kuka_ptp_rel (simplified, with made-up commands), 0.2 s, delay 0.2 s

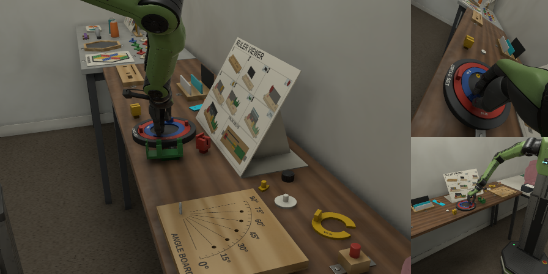R joints -44 64 85 -12 85, 287 -558 39, 8 0 -100, 89 -44 7, 5, tips 15 36 124, 23 56 125, 6 56 126, -10 39 61. Torso joints 822. Base. Camera -823 -179 548, 82 -39 -42, -44 -90 -2

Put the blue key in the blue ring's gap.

PTP_REL {A1 0.46, A2 -0.37, A3 0.36, A4 -1.25, A5 -1.09}
GRIP(0.0)
